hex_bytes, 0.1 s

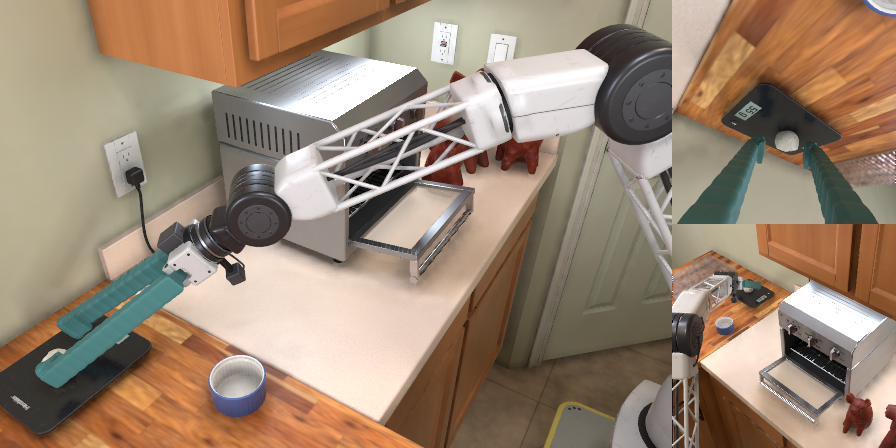R -433 655 623, -79 60 -7, 9 0 -100, 75. Camera 1641, 0 56 83, 100 0 0

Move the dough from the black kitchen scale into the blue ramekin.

80F81386A7F97EA7F99A7
